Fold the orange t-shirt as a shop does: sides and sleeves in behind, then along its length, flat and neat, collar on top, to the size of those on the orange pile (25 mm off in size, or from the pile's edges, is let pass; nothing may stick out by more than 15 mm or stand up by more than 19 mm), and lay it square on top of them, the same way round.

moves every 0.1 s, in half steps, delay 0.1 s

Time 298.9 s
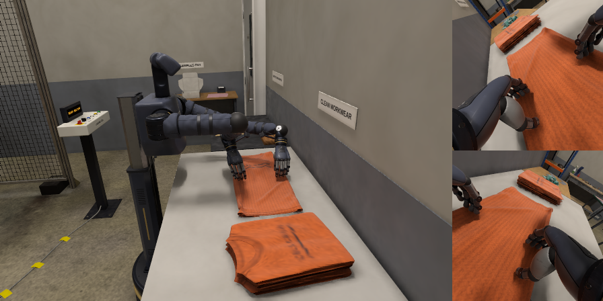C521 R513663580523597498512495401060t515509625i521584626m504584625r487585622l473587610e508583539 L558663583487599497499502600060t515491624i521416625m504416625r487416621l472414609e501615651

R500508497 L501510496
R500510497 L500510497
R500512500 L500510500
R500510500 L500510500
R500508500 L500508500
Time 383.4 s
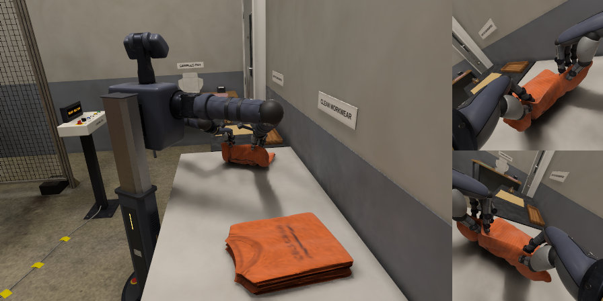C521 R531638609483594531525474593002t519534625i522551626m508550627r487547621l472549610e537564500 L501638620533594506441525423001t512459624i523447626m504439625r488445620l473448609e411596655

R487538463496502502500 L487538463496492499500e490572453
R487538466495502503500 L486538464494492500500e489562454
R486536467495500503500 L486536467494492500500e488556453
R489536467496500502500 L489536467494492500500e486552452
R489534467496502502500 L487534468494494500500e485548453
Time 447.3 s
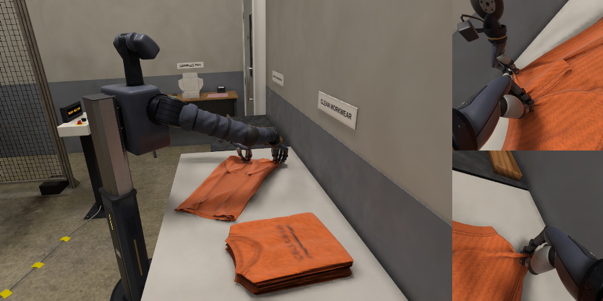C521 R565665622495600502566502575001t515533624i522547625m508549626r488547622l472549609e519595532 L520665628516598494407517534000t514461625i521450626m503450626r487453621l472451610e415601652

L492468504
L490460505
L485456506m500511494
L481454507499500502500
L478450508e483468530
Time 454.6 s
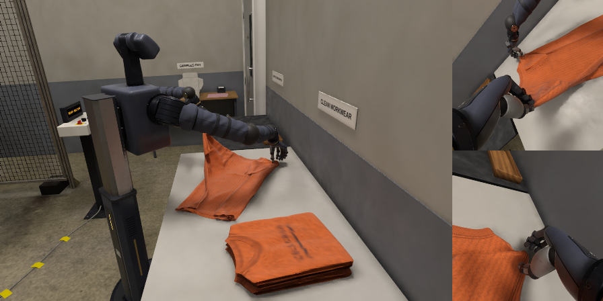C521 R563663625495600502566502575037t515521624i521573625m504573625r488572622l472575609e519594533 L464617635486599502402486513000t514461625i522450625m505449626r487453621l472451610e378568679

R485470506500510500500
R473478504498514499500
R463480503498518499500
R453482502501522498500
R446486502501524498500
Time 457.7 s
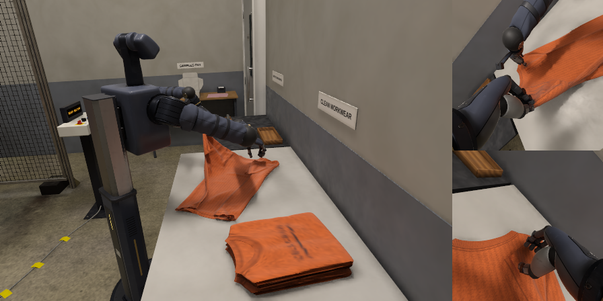C521 R534656628499600503595500532037t515521624i521573625m504572625r488572622l472575609e516597538 L464617634486599502402486513000t514461625i522450625m505449626r487453621l472451610e378568679

R497510500500502500500
R497512500
R497512500500502500500
R497510500
R497508500501502498500
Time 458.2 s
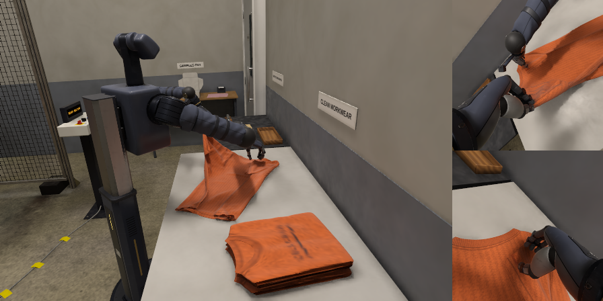C521 R534660628499600503595500530037t515521624i521573625m504572625r488572622l472575609e515599539 L464617634486599502402486513000t514461625i522450625m505449626r487453621l472451610e378568679

R499510502
R499512502500502500500
R500512500
R498510499
R497510500
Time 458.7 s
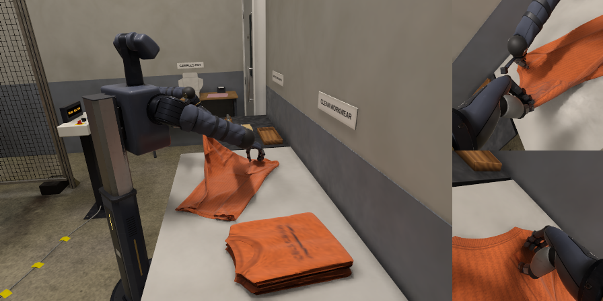C521 R533663628499600503596500528037t515521624i521573625m504572625r488572622l472575609e514600540 L464617635486599502402486513000t514461625i522450625m505449626r487453621l472451610e378568679

R498510499
R500510500500502500500
R500510500e500496506
R499512502e502494507
R500510500e502496504
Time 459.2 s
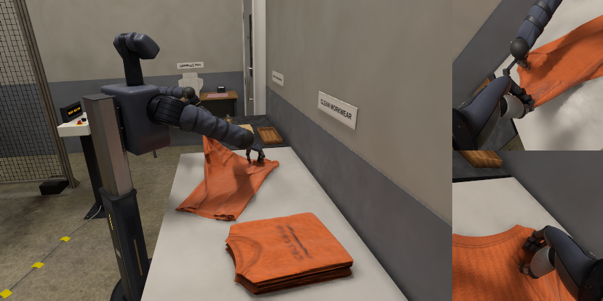C521 R533666628499600503596500527037t515521624i521573625m504572625r488572622l472575609e514601540 L464617634486599502402486513000t514461625i522450625m505449626r487453621l472451610e378568679

hold
hold
hold
R499500502t500505500i500495500m500495500r500495500l500495500
R500500503
R500500503t500505500i500495500m500495500r500495500l500495500
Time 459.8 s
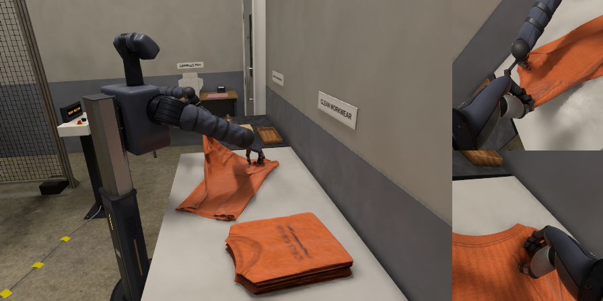C521 R533667628499600503596500527035t515522624i521572625m504572625r488572622l472574609e514600541 L464617634486599502402486513000t514461625i522450625m505449626r487453621l472451610e378568679

Rt500505500i500495500m500495500r500495500l500495500
Rt500504500i500495500m500495500r500495500l500495500
Rt500505500i500495500m500495500r500495500l500495500
Rt500505500i500494500m500495500r500495500l500494500
Rt500505500i500494500m500495500r500495500l500494500
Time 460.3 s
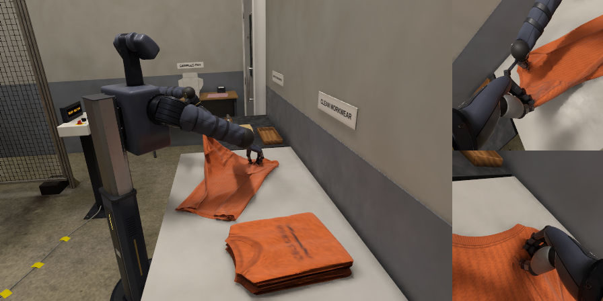C521 R533667629499600503596500527021t515529625i521564626m504564625r488564622l472566609e514600541 L464617634486599502402486513000t514461625i522450625m505449626r487453621l472451610e378568679

Rt500505500i500494500m500495500r500495500l500494500
Rt500505500i500494500m500495500r500495500l500494500
Rt500505500i500494500m500495500r500495500l501494500
Rt500506500i500494500m500495500r500494500l501494500
Rt500506500i500493499m500495500r500494500l500494500
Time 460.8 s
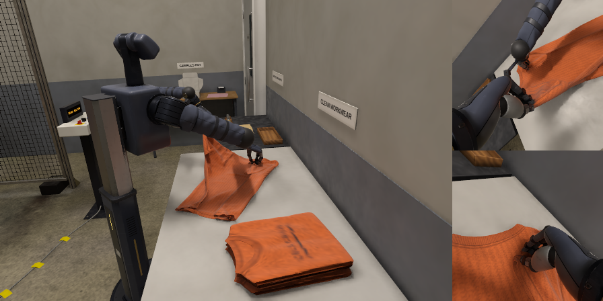C521 R533667629499600503596500527006t515535625i521556626m504557625r488556622l472557609e514600541 L464617634486599502402486513000t514461625i522450625m505449626r487453621l472451610e378568679

Rt500507500i500492498m500494500r500494500l500495500
Rt500508499m500493499r500495500
Rt500507498i499495499m500497499
Rt501519493i498489496m501494496
Rt503530488i497484493m501491495
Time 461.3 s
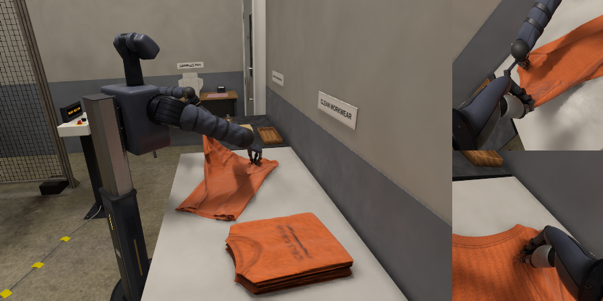C521 R533667629499600503596500527001t515536627i522552626m503552627r488547622l472549610e514600541 L464617634486599502402486513000t514461625i522450625m505449626r487453621l472451610e378568679

Rt504538483i497480491m501489494
hold
Ri495482491
R498490499500498500500i496481491
R497478497
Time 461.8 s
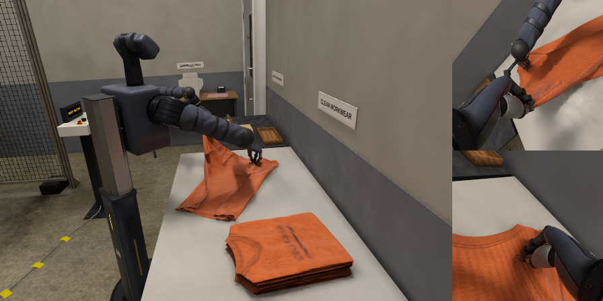C521 R533667629499600503596500527000t515538626i522551626m503553627r488547622l472549610e514600541 L464617634486599502402486513000t514461625i522450625m505449626r487453621l472451610e378568679

R494468498500496500500
R491462498500494500500
R488460495500492500500
R482462493500492500500
R475464492500490500500
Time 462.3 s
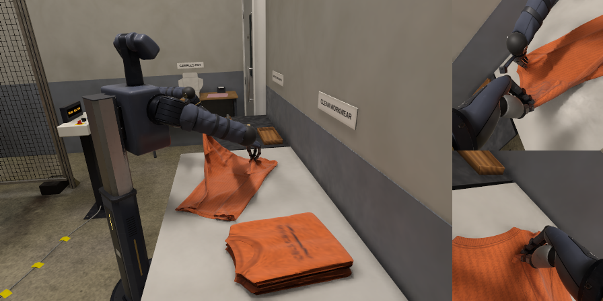C521 R531659628499600503595500532000t515539626i522552626m503553627r488547622l472549610e517597538 L464617635486599502402486513000t514461625i522450625m505449626r487453621l472451610e378568679

R474470491500490500500
R474476494500490500500
R478482495499492502500
R488492495
R496498499500498500500
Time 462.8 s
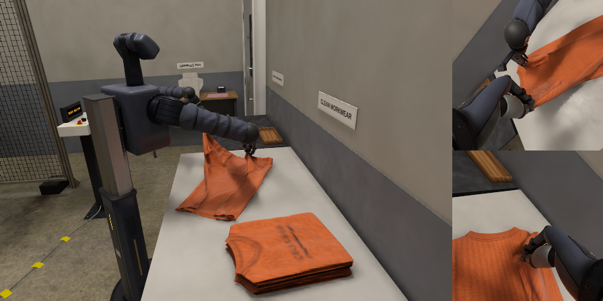C521 R524651626499600503592500540000t515539626i522552626m503553627r488547622l472549610e519594535 L464617634486599502402486513000t514461625i522450625m505449626r487453621l472451610e378568679

hold
hold
R498500499
hold
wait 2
R503490497 L497504500
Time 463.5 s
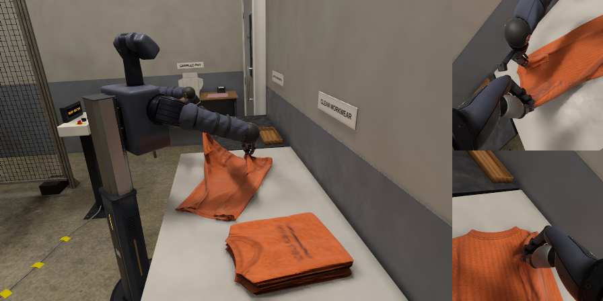C521 R524651625499600503591500541000t515539626i522552626m503553627r488547622l472549610e519593535 L464617634486599502402486513000t514461625i522450625m505449626r487453621l472451610e378568679

R505478491 L493508502
R505470488500498500500 L490512505
R506466487 L488514505
R507462485500498500500 L485516506
R509460484500498500500 L485520506
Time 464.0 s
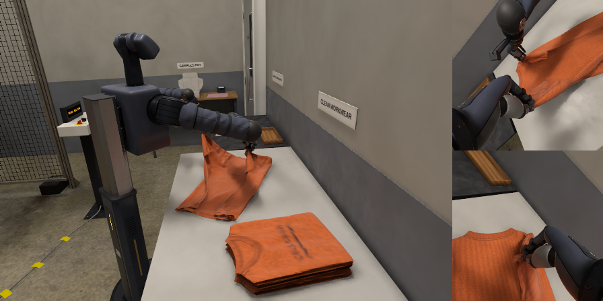C521 R525644623499600503591500542000t515539626i522552626m503553627r488547622l472549610e521591532 L462620635486599502402486513000t514461625i522450625m505449626r487453621l472451610e376570679

R509458484499496502500 L485520506
R509458484 L484520507
R509458484500498500500 L484522507
R509458486500496500500 L484522507
R508462488 L485520506e484500500
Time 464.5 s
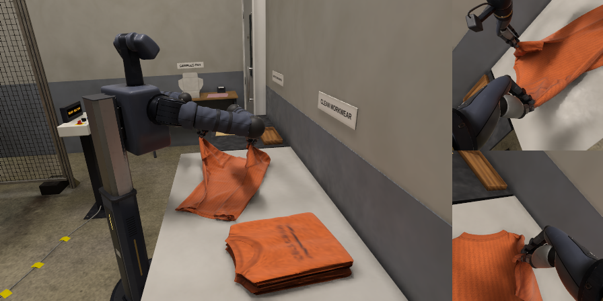C521 R528632618498600503590500544000t515539626i522552626m503553627r488547622l472549610e524585527 L457626637486599502402486513000t514461625i522450625m505449626r487453621l472451610e370572679

R508466488500498500500 L486520504
R508470488500496500500 L488518505
R505476491 L490514502
R502486494 L493508502
R501494498
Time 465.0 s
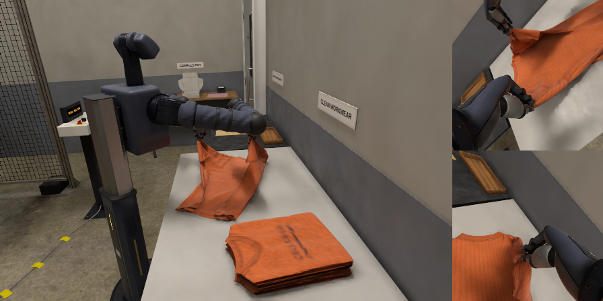C521 R529624615498600503588500547000t515539626i522552626m503553627r488547622l472549610e525580523 L454630638486599502402486513000t514461625i522450625m505449626r487453621l472451610e366574679

hold
hold
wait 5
R493504502502498501500
R485508506502498504500
R479510506502496504500
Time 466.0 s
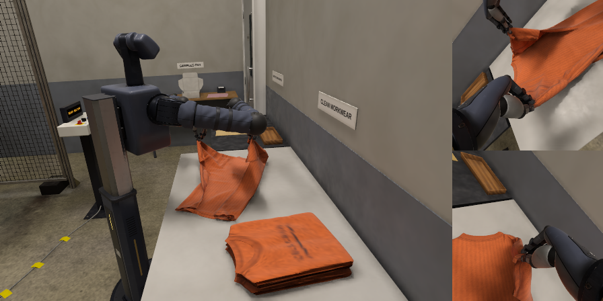C521 R528625616497600503588501547000t515539626i522552626m503553627r488547622l472549610e525580523 L454631639486599502402486513000t514461625i522450625m505449626r487453621l472451610e366574679

R475514508503496505500
R472518508503496505500e496518502
R472520508503494505500e495520503
R471524510502494507500
R469528508504494508500
